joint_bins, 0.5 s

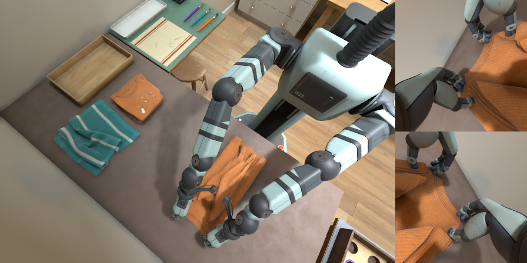R joints 99 7 33 50 19 -14 -37, 701 -130 796, -2 0 -100, 96 26 -1, 32, tips 13 17 105, 18 62 105, 4 62 105, -11 62 102. L joints 87 -13 44 18 34 -20 -47, 702 11 794, -2 0 -100, -96 27 2, 32, tips 13 -17 104, 17 -62 105, 4 -61 105, -11 -62 102. Torso joints 665. Base. Camera 702 -131 1616, -33 -18 -93, -61 79 7

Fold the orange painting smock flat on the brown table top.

128 129 128 129 128 128 128 75 128 135 126 128 123 127 128 126 128 128 124 128 128 128 127 128 128 128 129 78 128 121 127 128 132 128 128 131 128 128 132 128 128 128 128 128
